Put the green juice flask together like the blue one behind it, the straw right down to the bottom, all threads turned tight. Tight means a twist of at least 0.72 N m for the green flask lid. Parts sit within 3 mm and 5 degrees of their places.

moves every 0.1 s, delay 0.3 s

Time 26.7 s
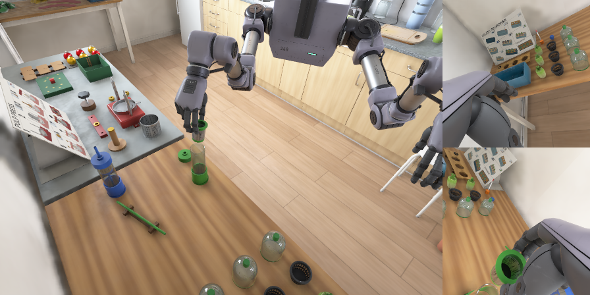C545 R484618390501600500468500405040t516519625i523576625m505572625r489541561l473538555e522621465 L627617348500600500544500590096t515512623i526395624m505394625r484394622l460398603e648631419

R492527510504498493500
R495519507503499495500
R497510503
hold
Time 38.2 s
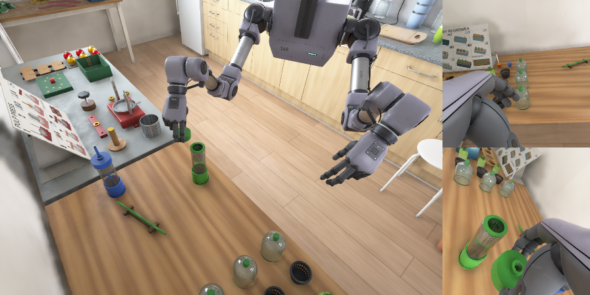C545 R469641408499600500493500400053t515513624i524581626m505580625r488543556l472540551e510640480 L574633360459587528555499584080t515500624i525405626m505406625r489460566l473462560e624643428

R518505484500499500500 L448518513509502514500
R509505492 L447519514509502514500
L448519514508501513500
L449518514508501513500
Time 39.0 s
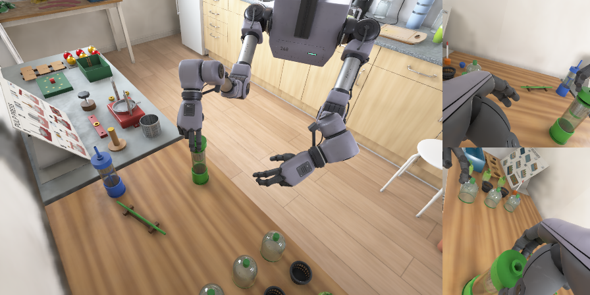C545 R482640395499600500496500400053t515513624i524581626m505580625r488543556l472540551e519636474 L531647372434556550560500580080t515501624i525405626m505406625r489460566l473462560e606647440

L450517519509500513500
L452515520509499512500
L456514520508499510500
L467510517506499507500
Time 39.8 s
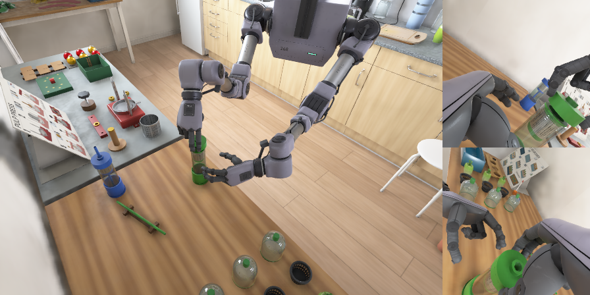C545 R482640395499600500497500400053t515513624i524581626m505580625r488543556l472540551e519636474 L493658387422519559561500580080t515501624i525405626m505406625r489460566l473462560e592640445

hold
Rt501517497i500492499m500492498 L497501503t500496500m500502500
Rt500506500i500497500m500497500 L492502507t500495500i500503499m500505500
R499501500500499500500t500501500i500499500m500499500 L485503511
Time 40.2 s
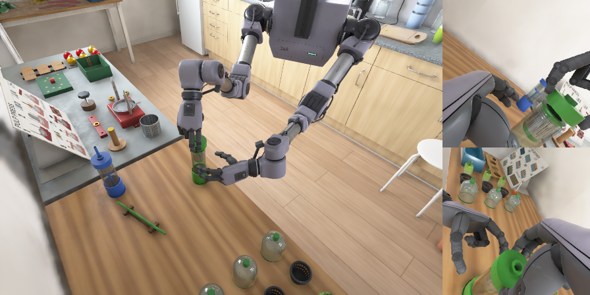C545 R482640395500600500497500400053t515513624i524581626m505580625r488543556l472540551e519636474 L491658388421517559560500580080t515501624i525405626m505406625r489460566l473462560e591640445

R499503500499499499500t500501500i500499500m500499500 L481504514t500496500i500504500m500505500
R499506500t500506500i500498500m500498500r500497510l501497508 L480504515t500495500i499506500m500505500
R499508500499500499500t500512499i500496500m500495499r500497508l501498507 L482504514i500503501m500501500l500500499
R500508500t501517498i499493499m500492498r500499503l500499502 L487503509t500491500i500505500m500503499r500500498l500500498
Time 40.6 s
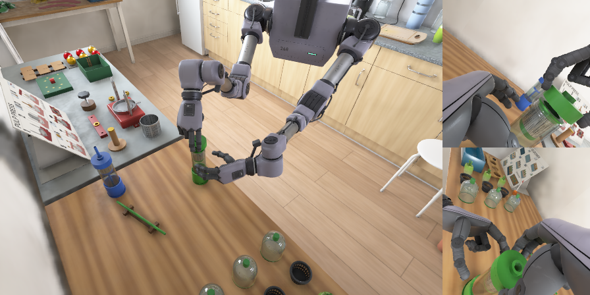C545 R482640395500600500497500400055t515511624i524582626m505580626r488543556l472540551e518636474 L487659391421517559560500580072t515496624i525408625m505410625r489460566l473462560e588638446

R500505500t501517498i499492499r500500497 L492501505t500499500i500502500m500501500r500501500l500501500
Lr500500501l500500501
Rr500500497l500500498 Lr500500501l500500501
R500500500t501515498r500501497l500501498 L500501500
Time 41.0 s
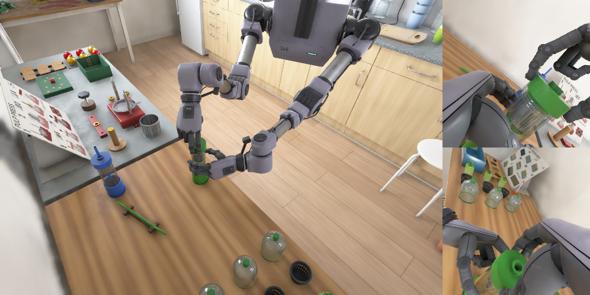C545 R482643395501600499497499400053t515513624i524582625m505580625r489540562l473538556e518638475 L481661396421517559560500580060t515489624i524414626m505414625r489460565l473462559e585636447

Lt500496500i500503500m500503500
Rr500501498l500501498 L500500500t500492500i499507500m500507500
Lt500489500i499510500m500510500
Lt500489500i499511500m500511500
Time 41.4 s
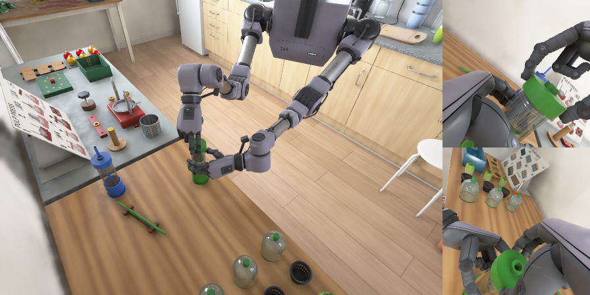C545 R482644395501600499497499400053t515513624i524581625m505580625r488541558l473539553e518638475 L480661396421517559560500580061t515491624i524415625m505414625r489460566l473463560e585636447

Rt502514499r500501499l500501499 Lt500490500i499510500m500511500
Ri499493500m500493499 Lt500500499i500501500m500501499
Rr500501499 Lt501494499i500502499m500503498r500500498l500500498
Rt501515498 Lt501488498i500505499m500505498r500500497
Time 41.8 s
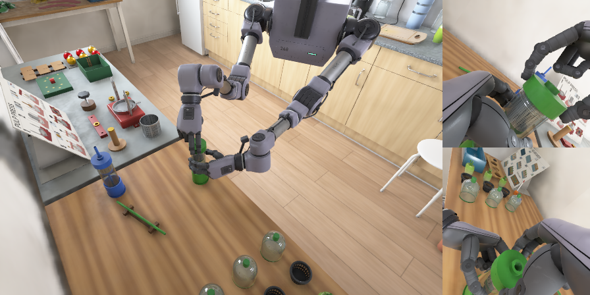C545 R482644395501600499497499400053t515513624i524581625m505580625r488542557l472539552e518638475 L480661396421517559560500580043t515482624i523425626m505423626r489460566l473463560e585636447

Lt501486498i500506499m500507498r500500497l500500497
Lt501486498i499508499m500508498r500500497
Lm500509498r500500497l500500498
Lr500500497l500500498
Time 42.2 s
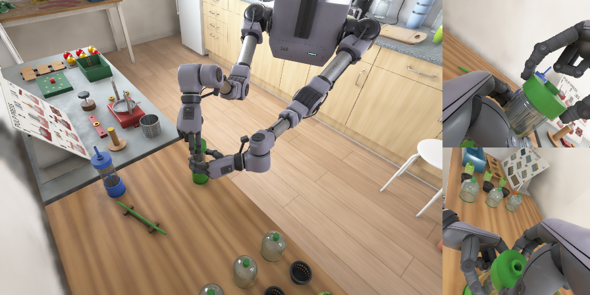C545 R482644395501600499497499400053t516513625i524582626m505580626r488543556l472540551e518638475 L480661397421517559560500580042t515481624i523425625m505423625r489460564l473462558e585636448

Rt500513498 Lr500500497l500500498
R500500500500505500500
R500500500500515500500 Lr500499498l500499498
R500500500500528500500
R500501500500540500500
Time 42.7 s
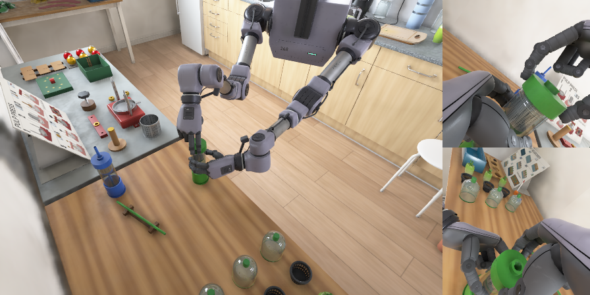C545 R482644395501600499497499400053t515513624i524582626m505580626r488543556l472540551e519638475 L480661397421517559560500580041t515481624i523425625m505424625r489460559l473462554e585636447

R500501500500548501500 Lr500499498l500499498
R500501500501550501500t502514499
R500500501501552501500
R500500501501552501500
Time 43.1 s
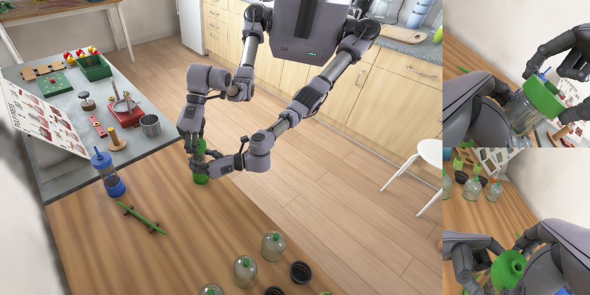C545 R481644395501600498455499411053t515512624i524581626m505580626r488543556l472540551e529640473 L480661397421517559560500580041t515481624i523425626m505424625r488459557l473461553e585636447

R500501500500552501500t502514499i499495499m500495499
R500500500500550500500
R499500501500545500500t501507500i500497500m500497500
R499500501500537501500t500501500i500500501m500500501
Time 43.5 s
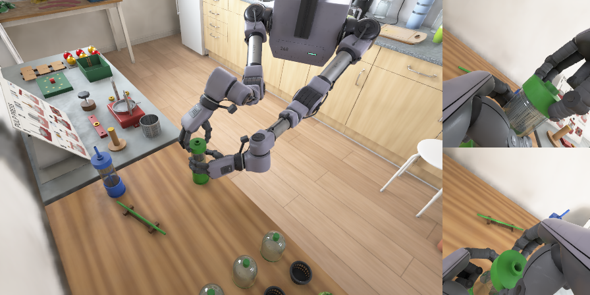C545 R482644395500600499407499463053t515512624i524581626m505580626r488543556l472540551e536633468 L480661397421517559560500580041t515481624i523426626m505424625r488458556l472461551e585636447

R499500501500518501500t500499500m500501500
R500500500500494500500i500501500
R500501500500471499500t501500500i500502500m500502500
R500501500500455499500m500502500
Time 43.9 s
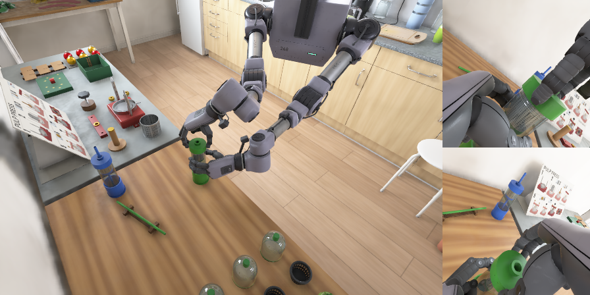C545 R482644395498600499402498520056t515510624i524582626m505580626r488543556l472540551e534622463 L480661396421517559560500580041t515481624i523426626m505424625r488458556l472461551e585636447

R499501500500446500500t500496500i500505500m500505500r500500501
R499500500500442501500t499495500m500506500r500498505l500498504
R499500500500443500500t499497500r500497506l501498505
R500499499499442500500i500501499m500502499r500498506l501498506
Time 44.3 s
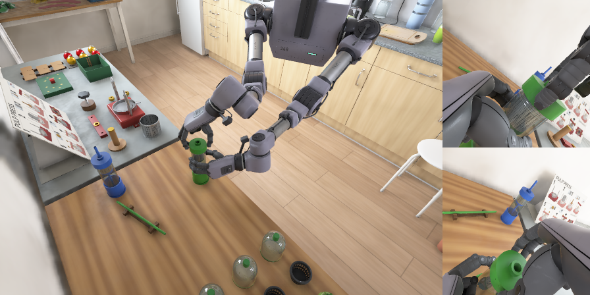C545 R482644395500600499403500476059t516509624i524583626m505582626r488543556l472540551e536634469 L480661396421517559560500580041t515481624i523426625m505424625r488458556l472461551e585636447

R500499499499442500500t500501500r500500505l500499504
R501500499500442500500r500500504l500500503
R500500500500442499500
R500499500500442499500l500500501
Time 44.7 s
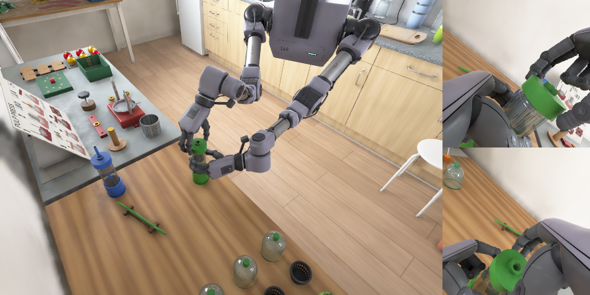C545 R481644395500600498450499413067t515505624i524587626m505587625r489540563l473538557e527640474 L480661396421517559560500580041t515481624i523426625m505424625r488458556l472461551e585636448

R500499500500442499500t500503500i500496500m500497500
R501499500501442498500t500505500i499494500m500495500
R500499500501449498500m500495500
R500499500500459499500t500504500i500496500m500495500
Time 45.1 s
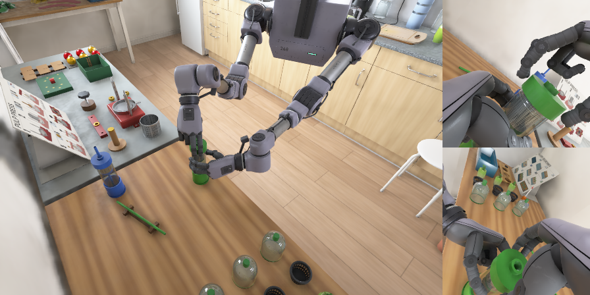C545 R482644395500600499530499404066t515506624i524587625m505587625r489540566l473538559e510633475 L480661396421517559560500580041t515481624i523426625m505424625r488458556l472461551e585636448

R500500501500480499500t500504500i500501500
R500500501500505499500t500506500i500496500l500500499
R500501501500528500500t500514499i499492500m500494499r500500497l500500497
R500501501500545500500t501521497i499488499m500490498
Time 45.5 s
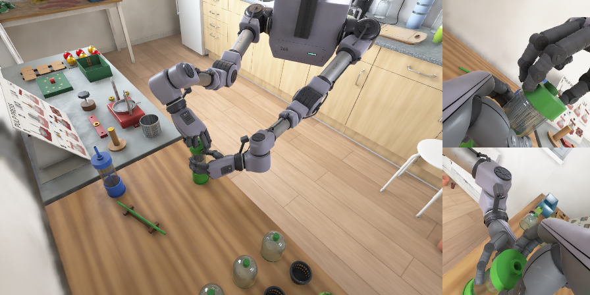C545 R482644395501600500582499442056t515511624i524582625m505581625r489540566l473538559e503614470 L480661396421517559560500580041t515481624i523426625m505425625r488458556l472461551e585636448

R501501500500554500500t502520497r500500497l500500498
R500501500500557500500t503521496i499486498m500488497r500500497l500500498
R500501500500558500500t503519497i499487499m500489498l500500498
R500501500500558500500t503518497i499489499m500491498r500500497l500500498
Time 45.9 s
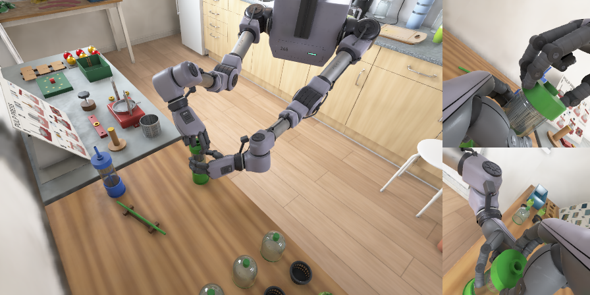C545 R482644395501600499549499413053t514514624i524582625m505581625r489540563l473538557e509632475 L480661396421517559560500580041t515481624i523426625m505424625r488458556l472461551e585636447

R500500500500558501500t502516498i499490499m500492499r500501497l500501498
R500500501501558501500t502515498i499491499m500494499l500501498
R500500501501559501500i499492499r500501498l500501498
R500500500501558501500t502514499m500495499r500501498l500501498
